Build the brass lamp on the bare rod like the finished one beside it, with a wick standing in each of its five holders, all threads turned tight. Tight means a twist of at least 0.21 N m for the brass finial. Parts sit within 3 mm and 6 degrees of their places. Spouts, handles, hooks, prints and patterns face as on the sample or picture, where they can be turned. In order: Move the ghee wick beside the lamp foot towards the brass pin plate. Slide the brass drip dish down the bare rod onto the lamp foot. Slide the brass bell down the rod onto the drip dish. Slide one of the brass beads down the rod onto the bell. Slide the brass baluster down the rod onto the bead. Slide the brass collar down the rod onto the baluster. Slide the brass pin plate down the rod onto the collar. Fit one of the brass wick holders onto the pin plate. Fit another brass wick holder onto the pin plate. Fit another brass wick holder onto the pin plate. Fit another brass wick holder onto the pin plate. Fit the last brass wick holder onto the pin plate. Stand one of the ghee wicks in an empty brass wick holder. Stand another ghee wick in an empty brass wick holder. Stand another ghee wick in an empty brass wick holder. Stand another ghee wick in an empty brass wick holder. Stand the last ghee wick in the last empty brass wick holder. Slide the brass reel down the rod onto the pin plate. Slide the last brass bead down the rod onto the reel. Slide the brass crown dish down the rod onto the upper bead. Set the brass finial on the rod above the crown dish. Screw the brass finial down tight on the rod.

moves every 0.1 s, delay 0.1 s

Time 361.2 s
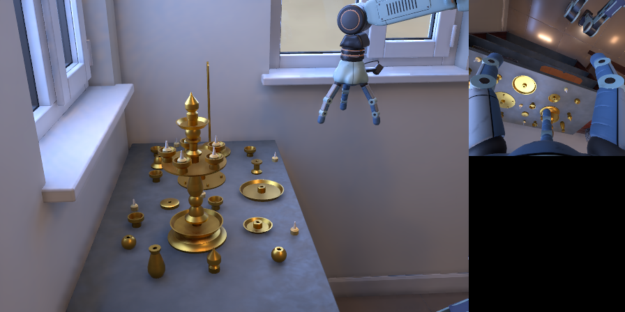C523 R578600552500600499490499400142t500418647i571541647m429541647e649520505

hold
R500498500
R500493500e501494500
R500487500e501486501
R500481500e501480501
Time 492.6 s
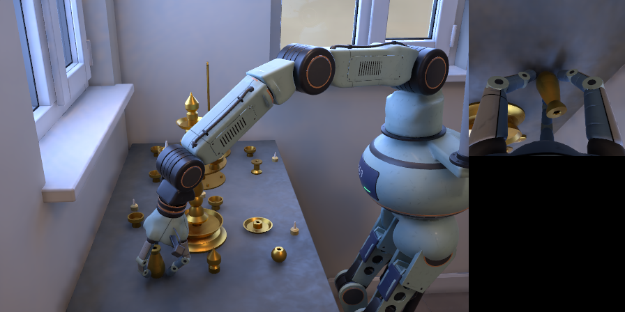C523 R460658463475597504404475515040t500471647i524514647m476514647e540558503

Rt500505500i499500500m500500499
Rt500505498i492496497m507496497
Rt500510495i485492493m515492493
R500500500t500514493i480488489m520488490
Ri481489490m519489491
hold
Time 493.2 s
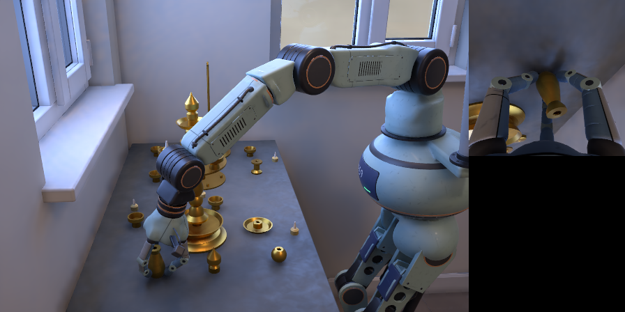C523 R460658463475597504404475515033t500476646i521512647m478513646e540558503

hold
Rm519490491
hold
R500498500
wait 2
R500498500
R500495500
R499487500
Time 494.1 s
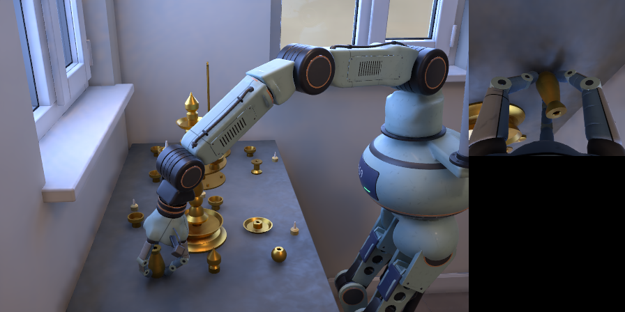C523 R460658463475597504404475515033t500476646i521512647m478512646e540558503

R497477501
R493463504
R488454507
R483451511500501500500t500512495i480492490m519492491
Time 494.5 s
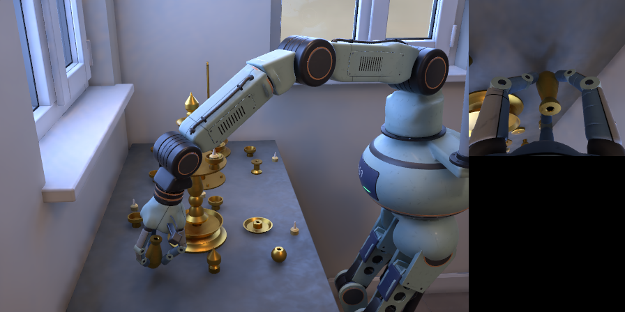C523 R457646464475597504404474514032t500477646i522511647m478512646e541550505

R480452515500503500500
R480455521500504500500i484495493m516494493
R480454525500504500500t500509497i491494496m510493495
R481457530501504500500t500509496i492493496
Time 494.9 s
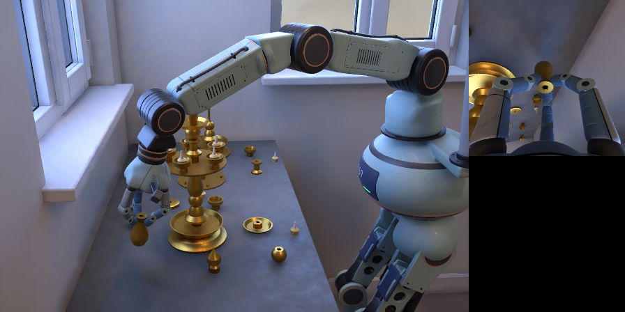C523 R449625471475597504405474518016t500482644i511508643m487509643e539546511

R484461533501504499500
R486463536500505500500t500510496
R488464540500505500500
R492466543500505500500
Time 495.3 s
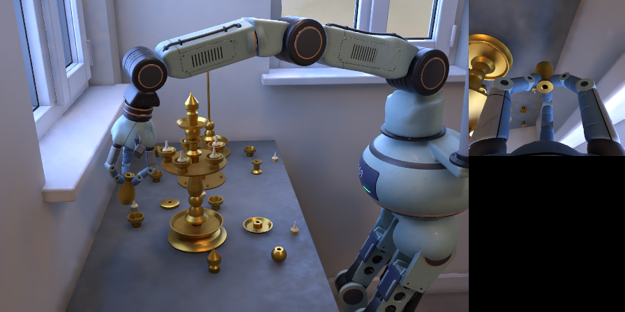C523 R443611484476597506406475524016t500481645i512507643m487508643e537544516

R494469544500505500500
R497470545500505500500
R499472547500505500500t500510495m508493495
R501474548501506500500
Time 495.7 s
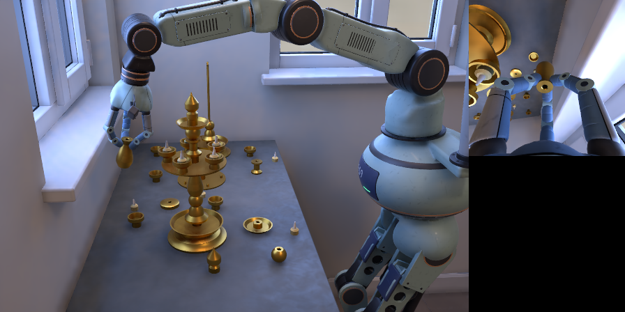C523 R440596506476597508408475531016t500481645i512507643m487508643e538530529

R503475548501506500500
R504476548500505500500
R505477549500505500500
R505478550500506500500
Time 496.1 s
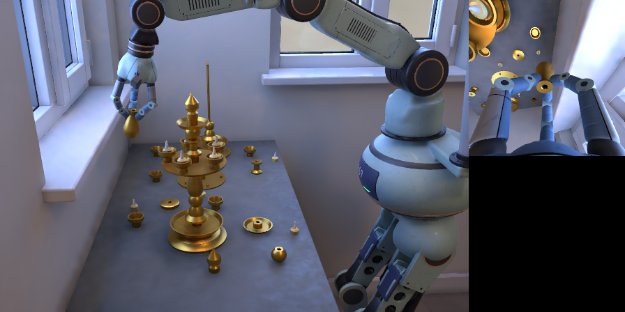C523 R441587524477597509411475538016t500481645i512507643m487508643e540522536

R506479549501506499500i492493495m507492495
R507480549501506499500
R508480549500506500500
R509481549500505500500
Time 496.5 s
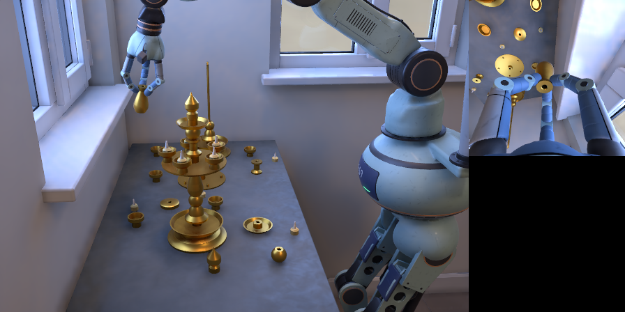C523 R443577549478597512415475547016t500481645i512507643m487507643e544514549

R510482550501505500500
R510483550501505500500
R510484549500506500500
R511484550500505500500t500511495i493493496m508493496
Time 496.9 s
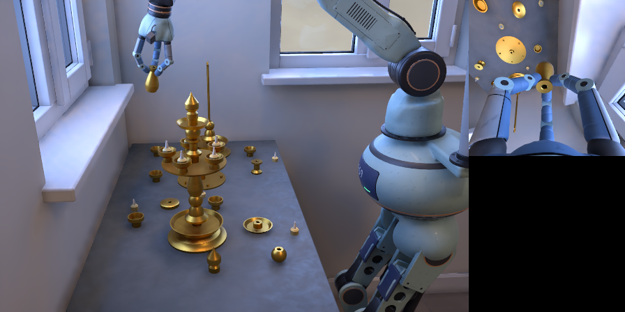C523 R447571569479597513418475552016t500481645i512507643m487507643e547510556

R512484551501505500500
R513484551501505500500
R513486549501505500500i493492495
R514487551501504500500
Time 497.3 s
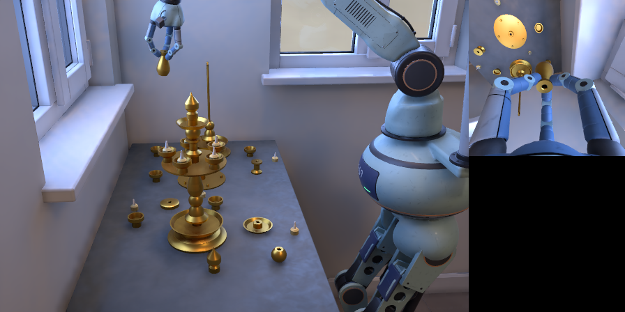C523 R453563593480597515423475559016t500481645i512507644m487507644e550508567

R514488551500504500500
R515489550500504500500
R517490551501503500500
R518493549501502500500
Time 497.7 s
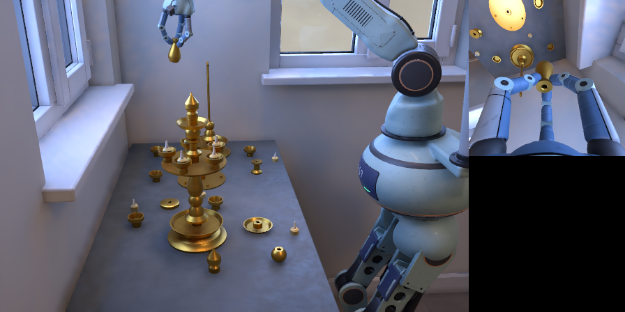C523 R458559613481597516426475563016t500481645i512506644m487507644e552509574

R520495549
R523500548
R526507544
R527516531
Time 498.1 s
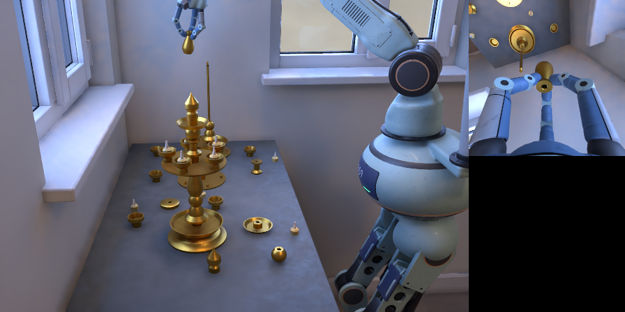C523 R467558635481597517428474564016t500481645i512506644m487507644e555510584

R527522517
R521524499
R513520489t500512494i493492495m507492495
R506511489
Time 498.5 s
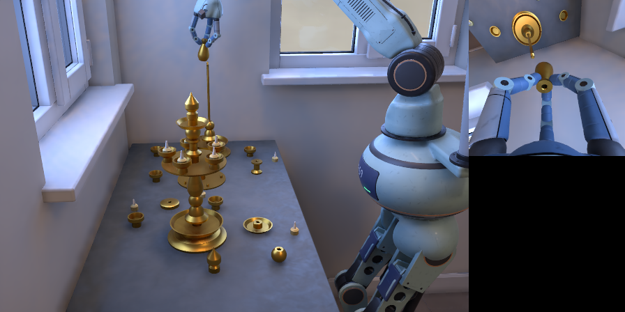C523 R478568643481597517428474564015t500481645i512506644m487507644e563502584

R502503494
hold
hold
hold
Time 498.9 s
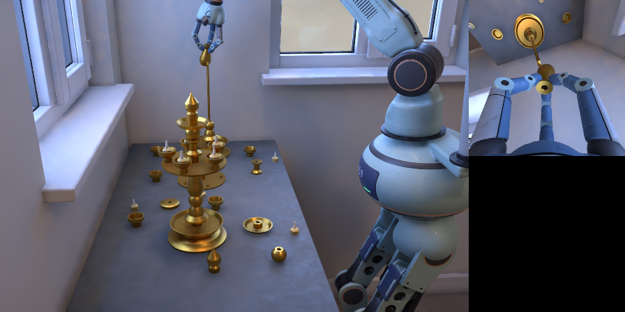C523 R479570641481596518428474564014t500482644i512505644m487507644e564501583

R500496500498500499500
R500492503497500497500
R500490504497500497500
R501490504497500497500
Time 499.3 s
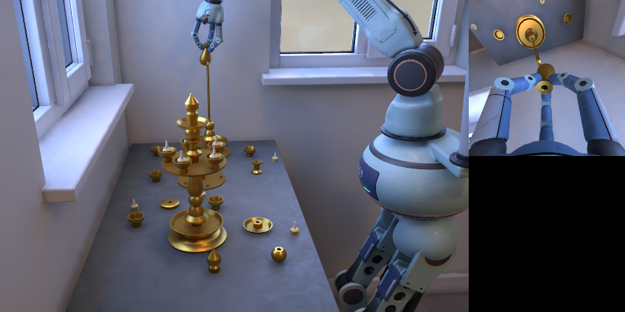C523 R479569642483597516427477565014t500482644i512505644m487506644e562503585

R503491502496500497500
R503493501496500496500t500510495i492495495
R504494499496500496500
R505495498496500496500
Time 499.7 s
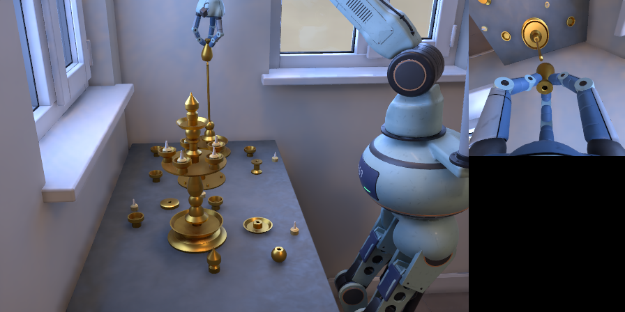C523 R480566642487599511426483565014t500482644i512505643m486506644e560506588

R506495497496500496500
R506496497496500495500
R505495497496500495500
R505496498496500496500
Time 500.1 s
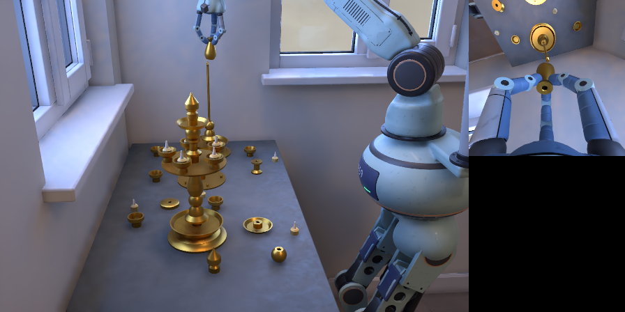C523 R483564641495600504425493566014t500482644i512505643m486506644e557511591

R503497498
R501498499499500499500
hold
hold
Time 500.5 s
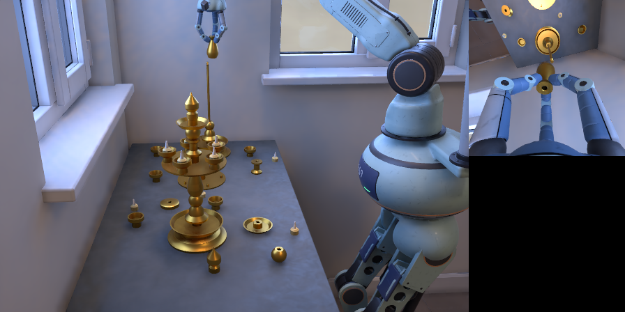C523 R484563640498600501425498566014t500482644i512505643m486506644e556513592

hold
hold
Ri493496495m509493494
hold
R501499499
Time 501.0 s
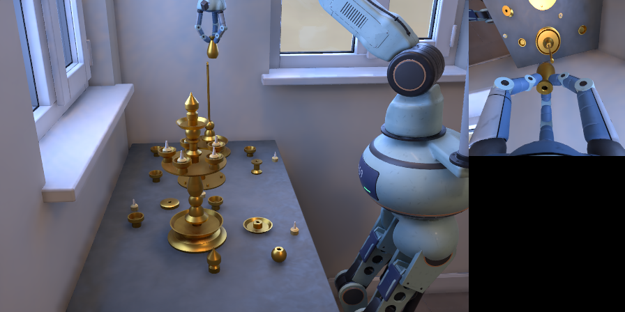C523 R484563640498600501425498566014t500482644i512505643m486506644e556513592

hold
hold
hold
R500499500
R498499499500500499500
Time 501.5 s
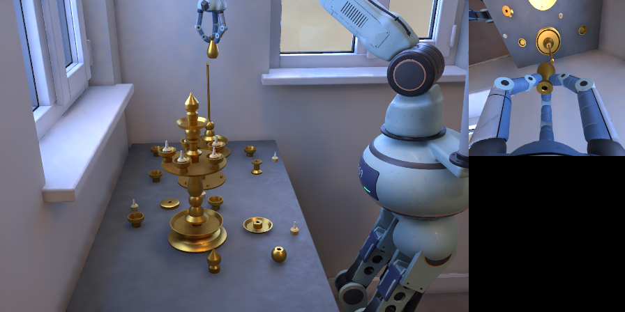C523 R484563640498600501425498566014t500482644i512505643m486506644e557513592

R497500498
R495500498
R496499498500500499500
R496500498
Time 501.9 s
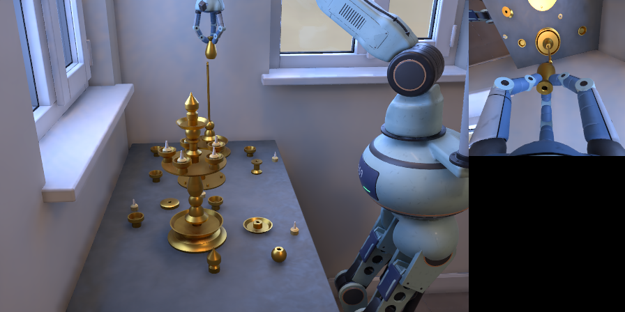C523 R482564639499600501425499566014t500482644i512505643m486507644e554516592

R496500498500500499500
R496499498
R495500498500500499500
R496501498
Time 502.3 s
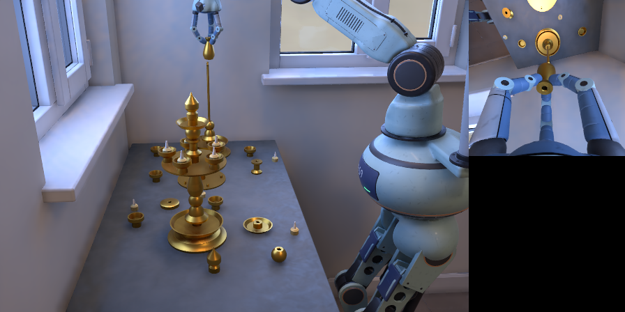C523 R480564639500600501425500566014t500482644i512505643m486507644e552519593

R497503498i493496497m509494494
R499503499
R500503499
R501503500
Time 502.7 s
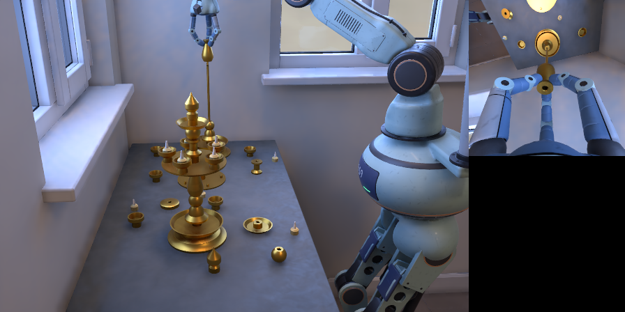C523 R479566638501600501425500566014t500483644i512506644m487507644e551521593

R501503500
R501504500
R500504500t500509496i492496495
R500504500
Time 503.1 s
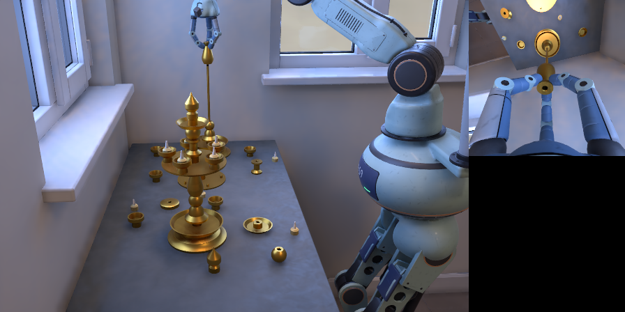C523 R479568638501600501425500566014t500483644i512506643m487507644e551520593

R500504500
hold
hold
hold
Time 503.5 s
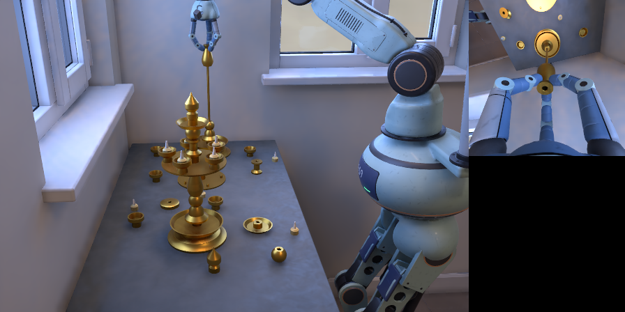C523 R479570638501600501425500566014t500483644i512506643m486507644e552520592

R501508499500500499500t500508496i493497496
R501517499t500507497i494497497m508494495
R500523500500500499500
R500523500i495497498
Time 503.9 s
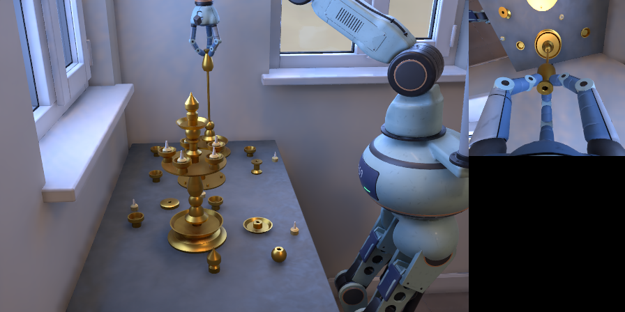C523 R479576638502600500425501566014t500483644i512506643m486507644e551519592

R501521500501500501500
R501517500502500502500t499506497m507494496
R502513499505500505500
R502513499508500509500
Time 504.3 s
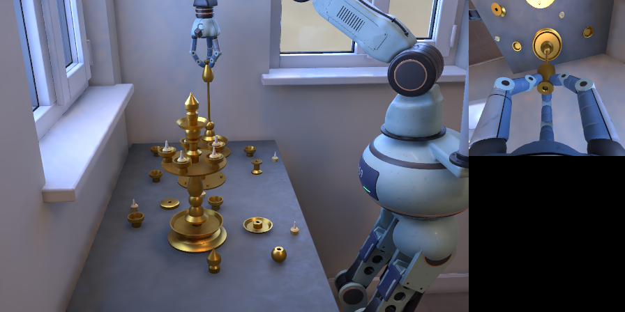C523 R479585638499600504425496566015t500483644i512506644m486508644e554515590

R503511498509500511500
R503513498510499512500
R503515498510499512500
R503514498510500512500t499504499i493496496m509493495
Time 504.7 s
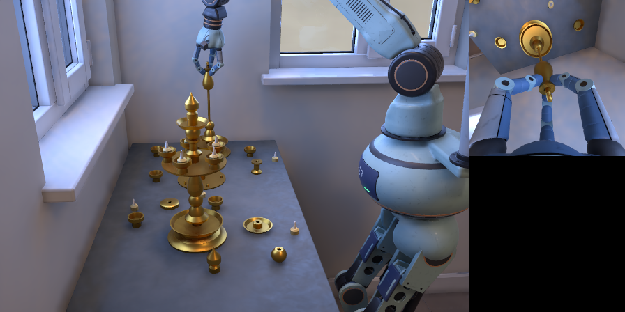C523 R480590638484597516427477564015t500484643i512508645m486509645e560505585

R503514498510500512500
R503514498509500511500t499502500i492495495m510492493
R502514499506499509500
R501517500504499506500
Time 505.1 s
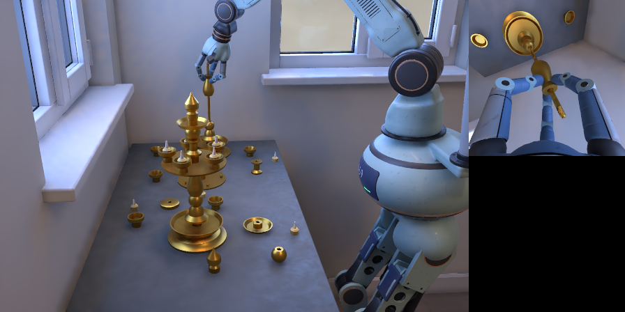C523 R481596637469590529432457560017t500485643i513509645m484510646e565499580

R500525500503500503500t499501500i490493493m512493492
R499533500t499502500m512495493
R499535501
R500533501t499503499i489495494m512497494
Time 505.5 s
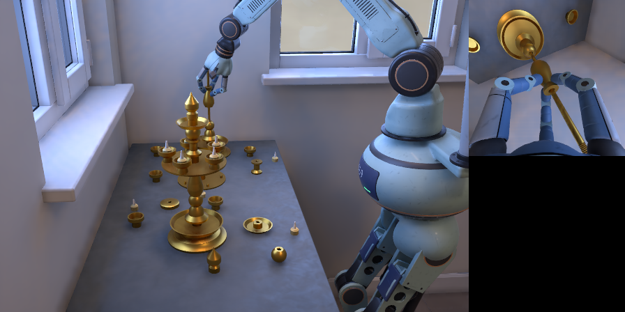C523 R481609638466589531434454559017t500483644i514508645m485507644e562502581

R500526500
R499518500
R500512500
R500508500
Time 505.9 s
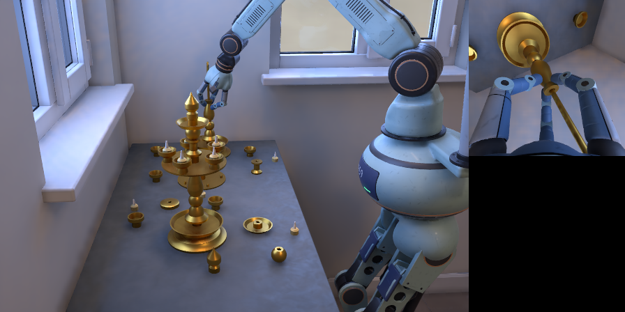C523 R481618638465588531434453558017t500483644i514508645m485508644e559506583

R500505501
hold
Rm512497494
hold
R500500500
Rt499502500m512497494
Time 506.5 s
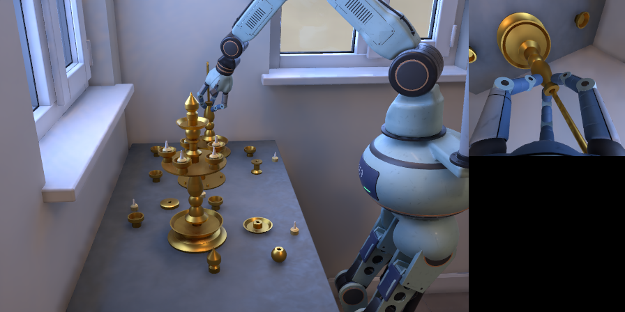C523 R481619638465588531434453558017t500483643i514508645m485508644e558507584

hold
hold
R500500500i488495493m513498494
hold
hold
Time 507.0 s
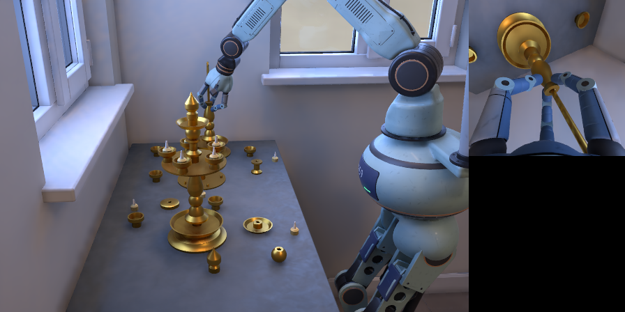C523 R481619638465588531434453558017t500484644i515508645m485509644e558507583

hold
Rt499501500i488496493
R499500500500500500500i494498497m506499497
R499501501t500499500i500500501m499500500
Rt500497500i502501500m498501500
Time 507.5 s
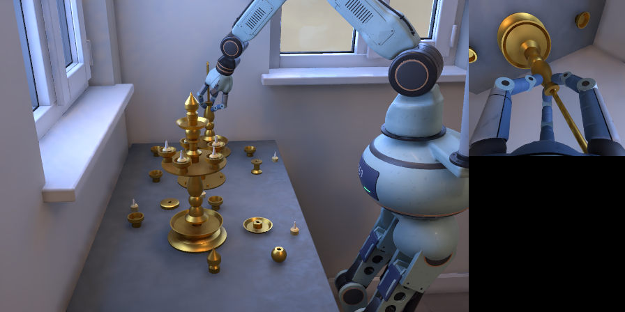C523 R481619638466589531434454559018t500484644i515509645m485509645e558507584

Rt500495501i503502500m497502500
R499501500t500489502i509505500m492505501
Rt500487502i510506501m491505501
R500500500t500491502m493504501
